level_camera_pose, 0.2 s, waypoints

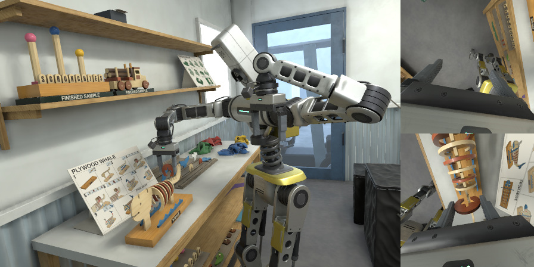R -177 356 1148, 0 100 0, -94 -1 33, 56. L 193 163 797, 0 100 0, -42 0 91, 110. Base. Camera 553, -2 18 98, 100 9 0
R456589537500600500406499533056 L548541449500600500458500591110 B500500500

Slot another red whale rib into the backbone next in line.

R456600537500600500406499533046 L548541449500600500459500591110
